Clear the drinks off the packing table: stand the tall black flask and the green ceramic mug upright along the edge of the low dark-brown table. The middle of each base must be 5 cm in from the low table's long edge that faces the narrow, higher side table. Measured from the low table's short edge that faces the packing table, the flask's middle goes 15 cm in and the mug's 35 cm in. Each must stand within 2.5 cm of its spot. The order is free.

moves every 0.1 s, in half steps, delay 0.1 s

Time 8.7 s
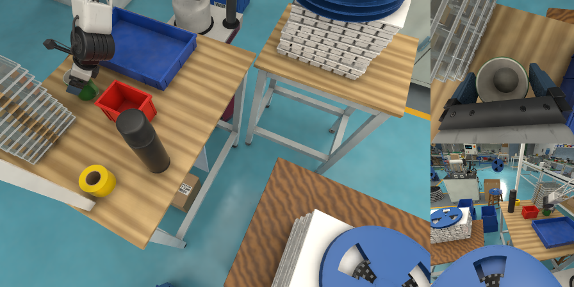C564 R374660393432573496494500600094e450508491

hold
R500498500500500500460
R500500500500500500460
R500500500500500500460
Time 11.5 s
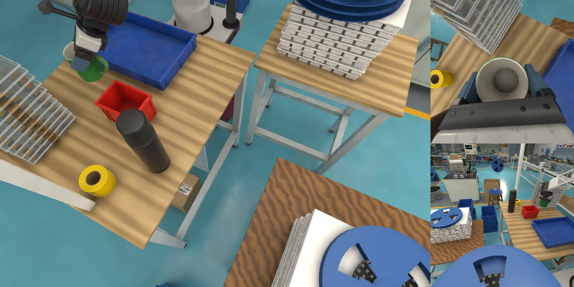C564 R401625383434573483475500597078e464497514

R609498459500468500500
R609498459500468500500
R610500458501468499500
R612502459500466497500
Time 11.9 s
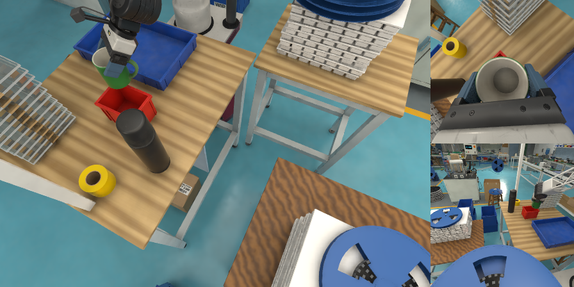C564 R424625374439573469454500589078e467496516

R612504459499464499500
R610506458500464500500
R610508458500462500500
R612512459499462499500
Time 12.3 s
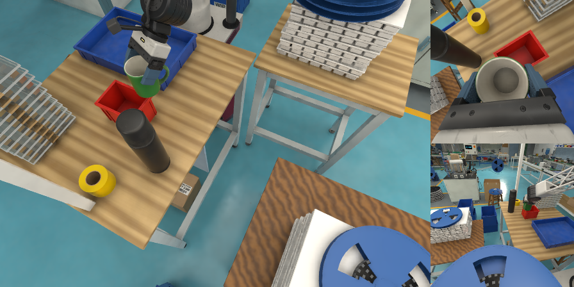C564 R448626365449573455433499574078e469496514

R610514460499462499500
R610518460500462500500
R610520460500460500500
R610522460500460500500
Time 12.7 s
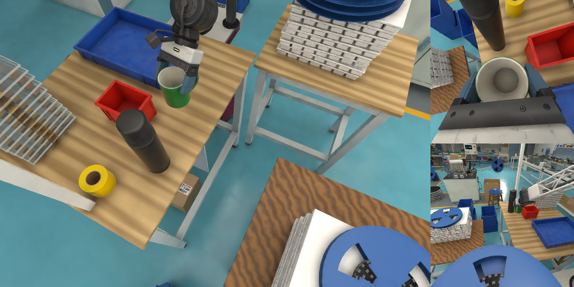C564 R472629356463573442415500553078e472497510

R610524460501460499500
R609528462501460499500
R607530463499460499500
R609532465499460499500
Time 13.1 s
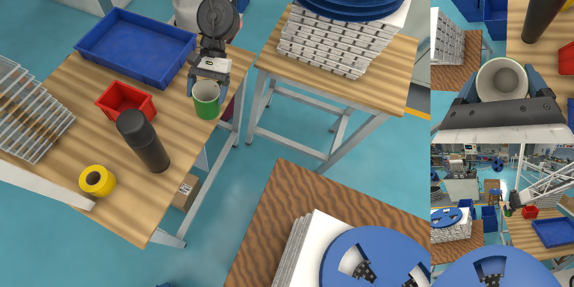C564 R495634348481573435404500527078e476499501

R606534465500460500500
R605536466500460500500
R605538466500460500500
R603540468501460499500
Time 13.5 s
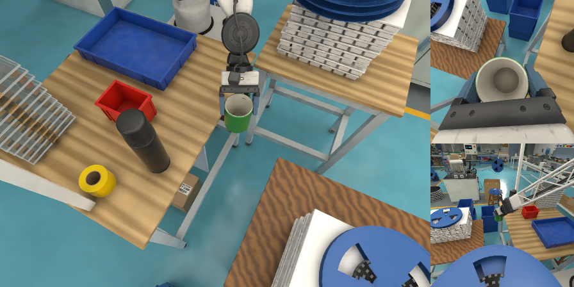C564 R517641341501573432400499498078e482502490

R602542466501460499500
R602546466499460499500
R600548468499460499500
R600550470500460500500
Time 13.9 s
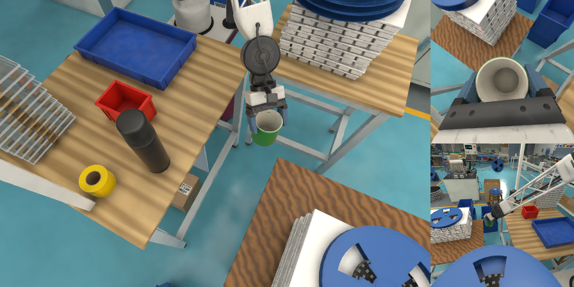C564 R539650334520573435405500470078e489507477

R600554470500460500500
R600556470501460499500
R598556470501462499500
R596558469500462500500
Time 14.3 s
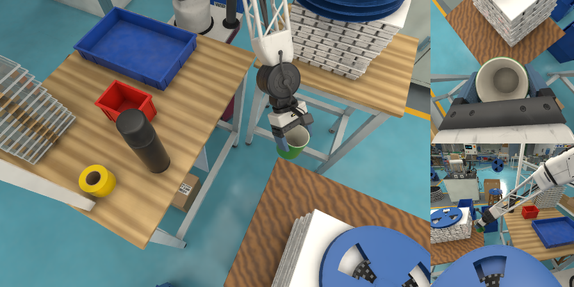C564 R561661327538574444417500444078e498514461

R596558472499462499500
R596556472499462499500
R596556472500464500500
R596558472501464499500
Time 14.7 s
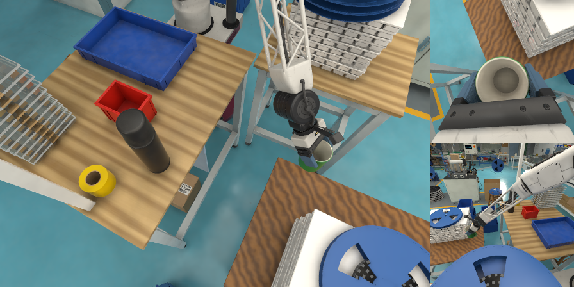C564 R581673321552573456435499424078e508525446

R596558472501466499500
R595558470500466500500
R595558470500468500500
R593560472500468500500
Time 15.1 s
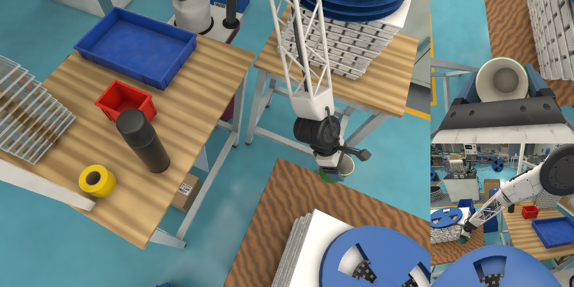C564 R602685315561574470456500410078e519538432

R593560472500470500500
R591564472500472500500
R588568475501472499500
R583570473501474499500
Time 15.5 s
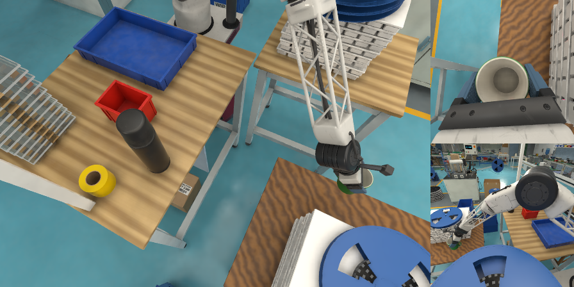C564 R622698309566574484477500403078e531554420

R576578475500478500500
R568586477
R559590480499496499500
R540588486
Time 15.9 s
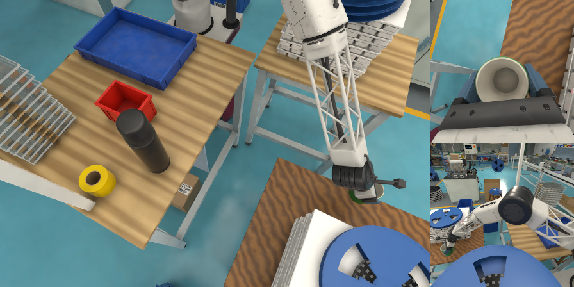C564 R637715304567574493490500401078e542574410

R520582492500500500500
R507564496
R501546499
R497526500
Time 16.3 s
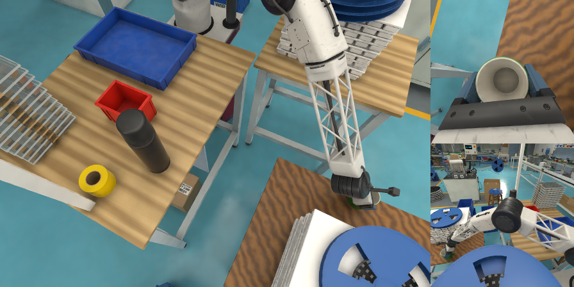C564 R642730302568573493490500401078e548588405

R499518501
R500506500
hold
hold
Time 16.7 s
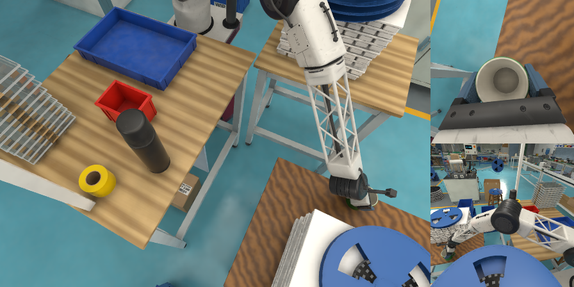C564 R642733302568573493490500401078e548591404

R500498500500500500500
hold
hold
hold
R500500500500500500516
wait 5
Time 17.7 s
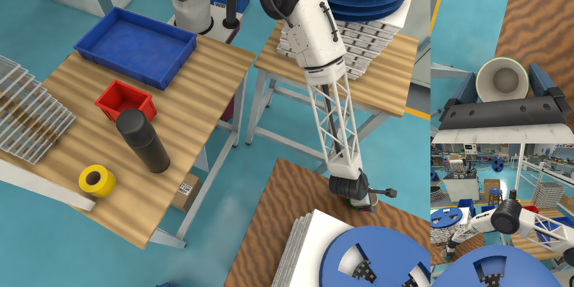C564 R642733302568573493490500401094e548591404

hold
R496492501
R490482501
R479460501
R467442504
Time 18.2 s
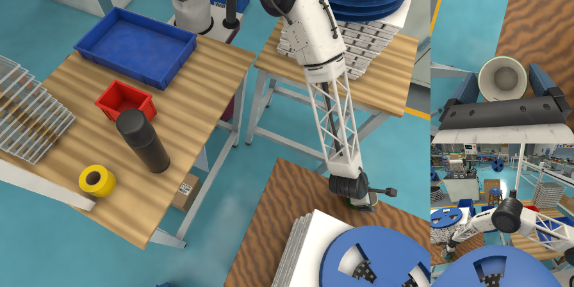C564 R640730303568573493490500401094e547589405

R455422503
R443414506500502500500
R434412507500506500500
R428416510500510500500
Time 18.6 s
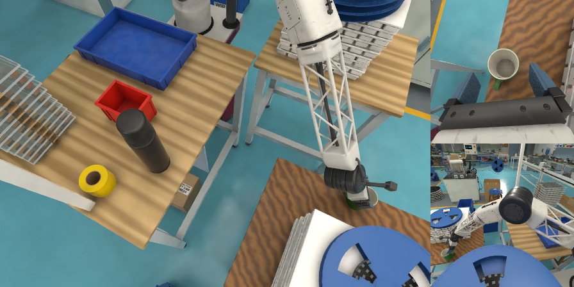C564 R630714304568573492489500401094e540575409

R424420508500512500500
R422422510500514500500
R419424510500514500500
R417426510500514500500
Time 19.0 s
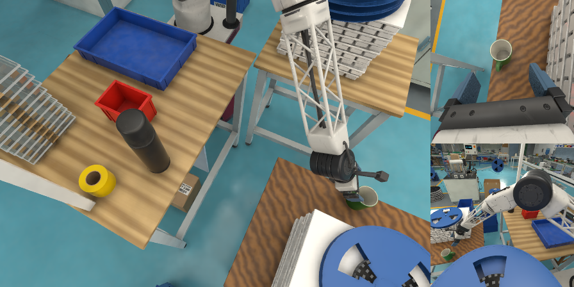C564 R613696306567573485479499402094e529558417

R417428510500514500500
R415428508500516500500
R415426508500516500500
R417426510500516500500
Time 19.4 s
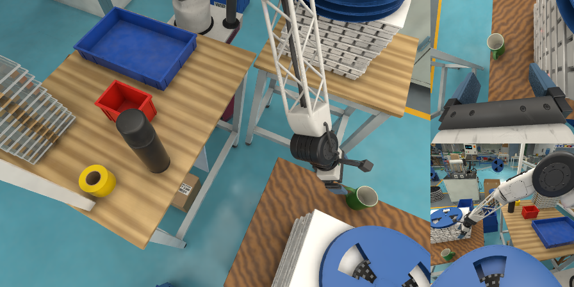C564 R595681308565572477468499405094e517543426

R417428510500516500500
R417428510500516500500
R415428508500518500500
R417428510500518500500
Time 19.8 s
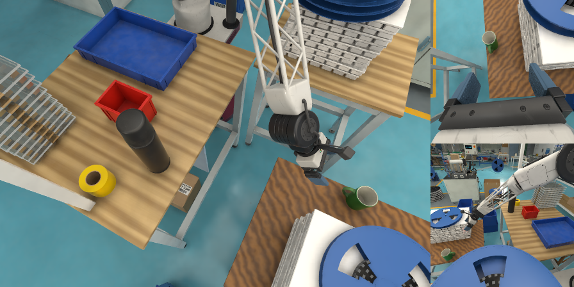C564 R577665310562572469457499410094e506530436

R415428508500518500500
R417428510499518499500
R414428510499518499500
R415430511500516500500
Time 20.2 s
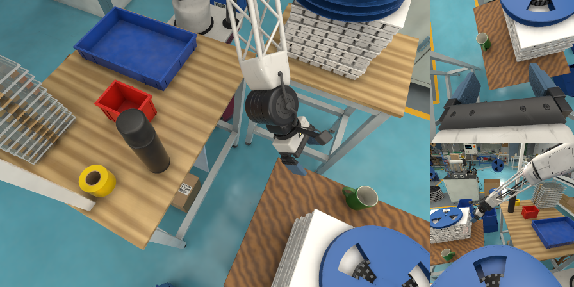C564 R559650312558571460445499417094e496519448

R414430510500518500500
R414430510500518500500
R411430510500518500500
R414432510500518500500
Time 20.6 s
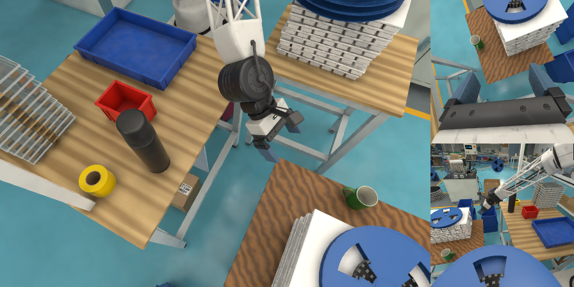C564 R540634315553571453434499425094e486509461

R411434510500518500500
R409434511500518500500
R409438511500516500500
R408436510499516499500
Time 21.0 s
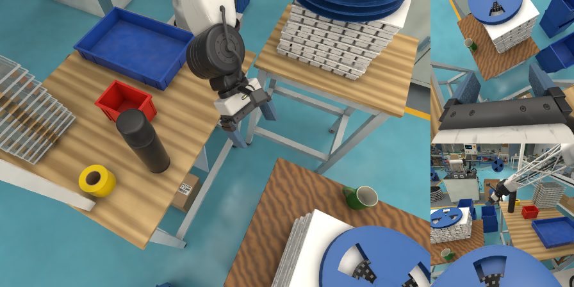C564 R521620317547570446425499434094e479502473

R407440511500518500500
R404442511500518500500
R402444513500516500500
R401450514500514500500
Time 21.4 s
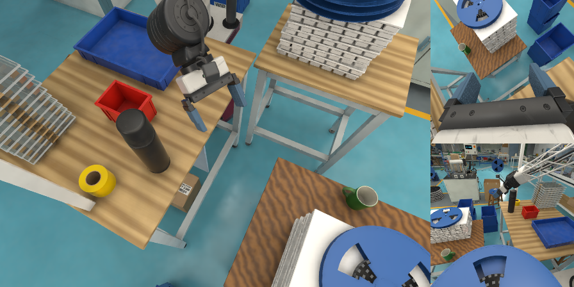C564 R501607319540570441417500444094e473497485

R398454514500516500500
R395462511500516500500
R394468513499514499500
R393478514500512500500
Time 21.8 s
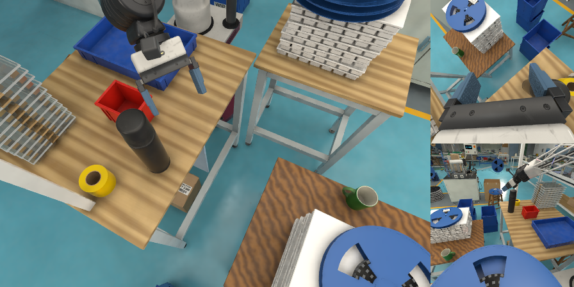C564 R479598322534569436412500453094e468494494

R394486513500512500500
R397492510500512500500
R417506504500508500500
R438520497499504501500
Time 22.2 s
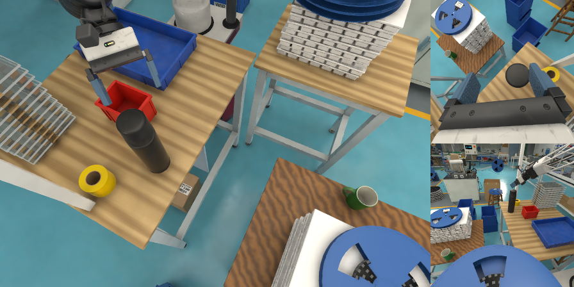C564 R456595325529569433408500461094e464493498

R466526494
R490522493500502500500
R500516494
hold
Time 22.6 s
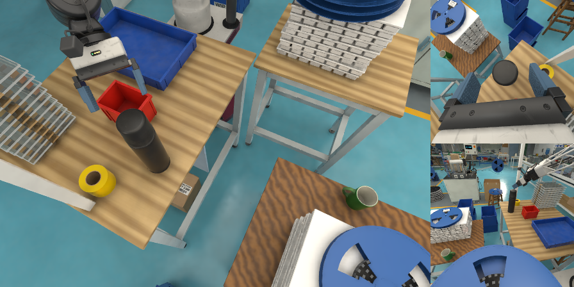C564 R450600324528569433407500462094e462494495

hold
R500500500
hold
R501510496
R503522492
R506542486
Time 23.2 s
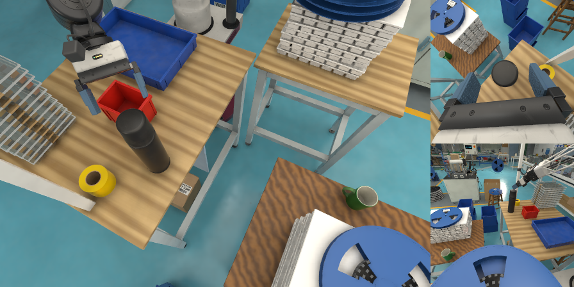C564 R450602323528569433407500462094e461495494

R508558480
R510564479
R508558480
R507546484
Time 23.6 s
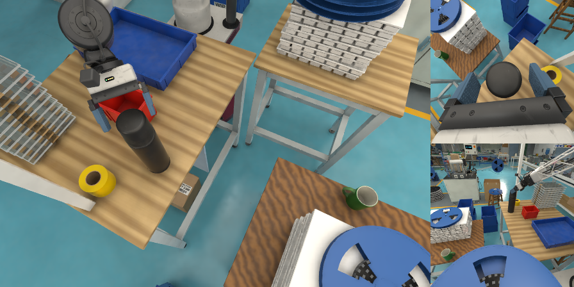C564 R452614319528569433407500462094e461498486

R504530490
R501516496
hold
hold
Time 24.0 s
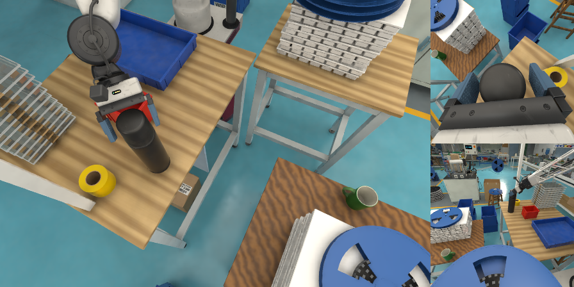C564 R453620317528569433407500462094e460500480

R500498500500500500460
R500498500500500500460
R500500500500500500460
hold
R500500500500500500460
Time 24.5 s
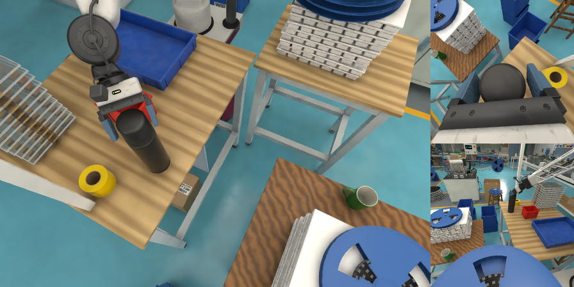C564 R453619317528569433407500462079e460500481

R500500500500500500490
R500498500500500500490
R500490500500500500490
R500478500
R500458500
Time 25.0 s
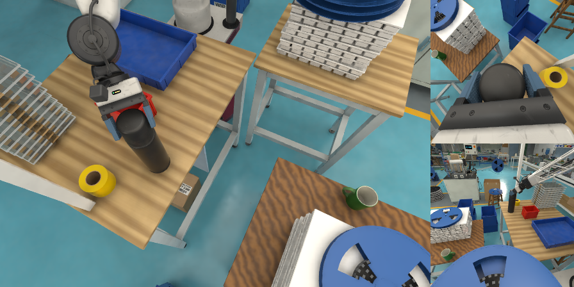C564 R453619317528569433407500462073e460500481

R501444501
R500446500
R500460500
R500480500
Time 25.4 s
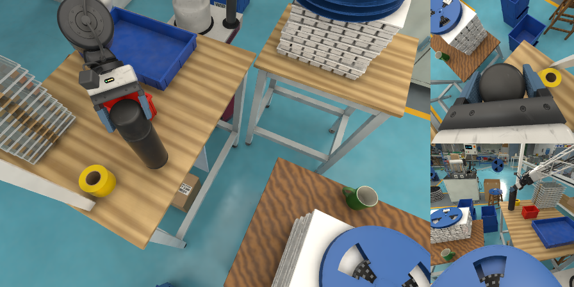C564 R453609317527569433407500462073e461498485

hold
hold
R500486500
R501470501
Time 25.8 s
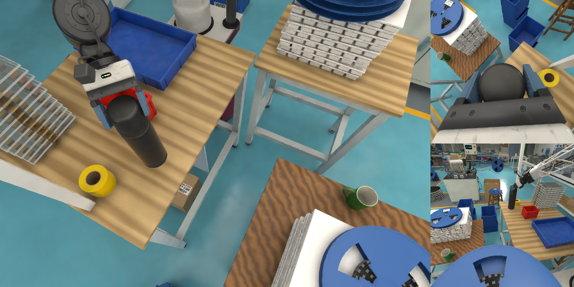C564 R453607317528569433407500462073e461497486

R516450501
R535438501
R566440501499496501500
R593454503499492501500
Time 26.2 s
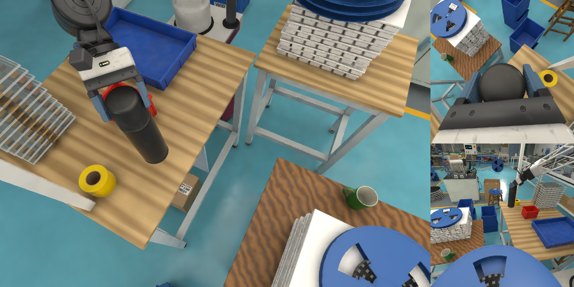C564 R457598317528569433407500462073e463495490

R607476506500490500500
R610492506500490500500
R612514504500490500500
R609530504500488500500
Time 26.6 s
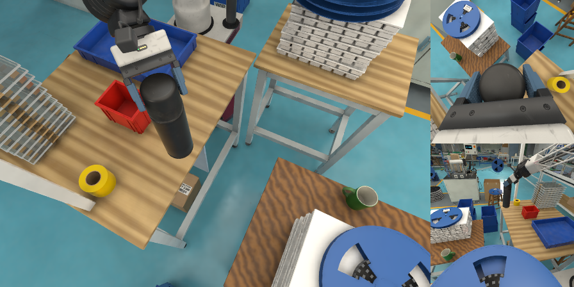C564 R478592318531569435410499457073e467494494

R605544506500488500500
R602550506501488499500
R599554506501488499500
R598556504500488500500
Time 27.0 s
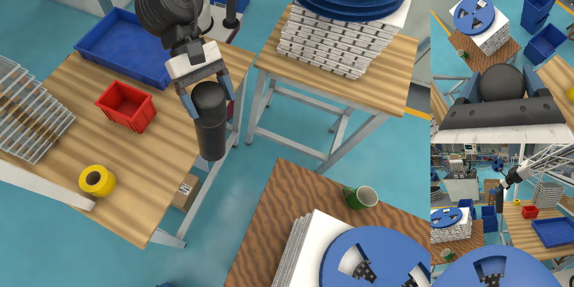C564 R501600319537569437414500449073e472496490

R596560506500488500500
R596562506500486500500
R595562504500486500500e531514455
R593564506500488500500
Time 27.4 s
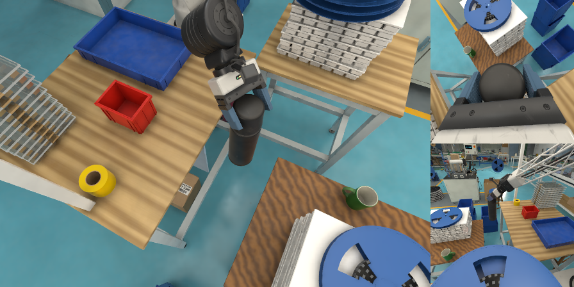C564 R522613320542569441419500441073e478499482

R593566506500488500500
R592566507500486500500
R591568506501486501500
R589566504501488501500
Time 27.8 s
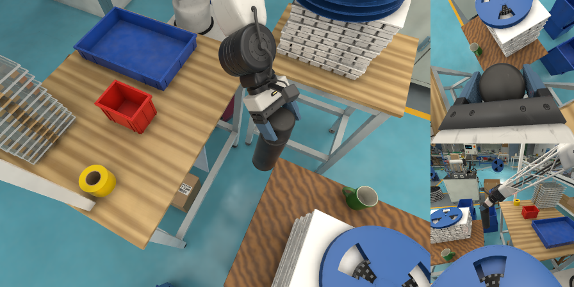C564 R542627321548568445425500434073e485504472

R591566506500488500500
R591568506500488500500
R589568504500488500500
R589568504500488500500
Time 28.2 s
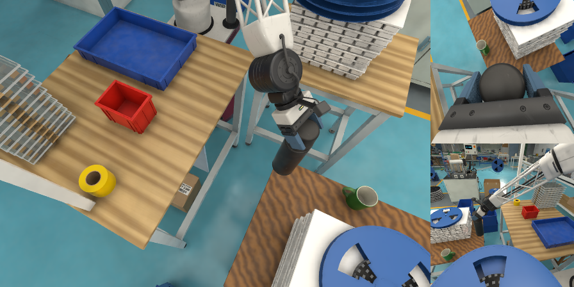C564 R562642322552569450431499428073e494511463

R586572504501488499500
R582574506501490499500
R579580506500490500500
R574582503500490500500
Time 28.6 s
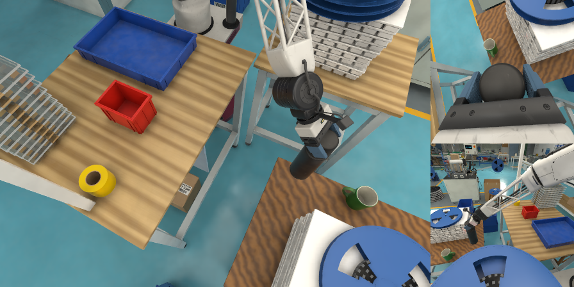C564 R581657322557569454437500422073e505521454

R565588503500492500500
R552594504501494501500
R535588504
R518578501500498500500
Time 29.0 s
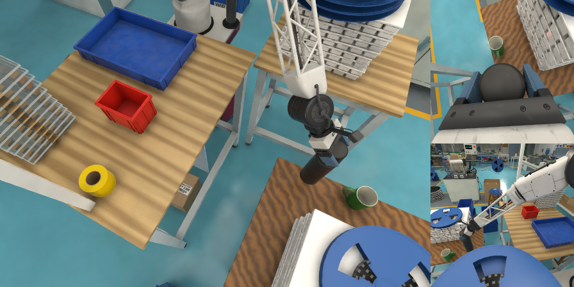C564 R595676323559569458442500418073e515533445

R506560500
R499544499
R496526499
R497514500
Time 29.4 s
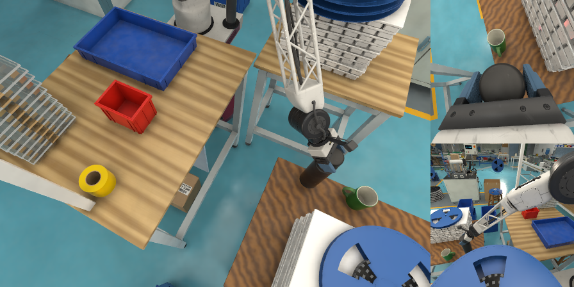C564 R598690323560569458443500418073e518543440

hold
R499502501
hold
hold
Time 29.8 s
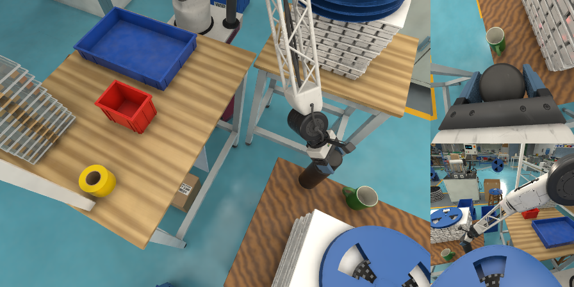C564 R598692323560569458443500418073e518544439

R500498500
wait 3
R500500500500500500521
hold
hold
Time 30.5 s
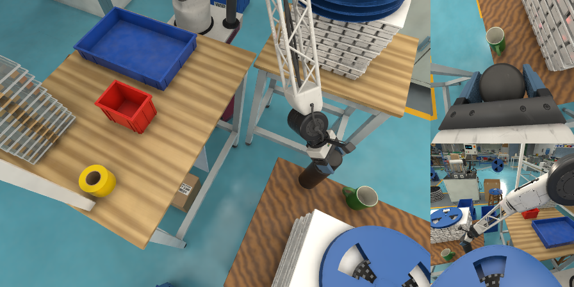C564 R598692323560569458443500418073e518544439

hold
hold
hold
hold
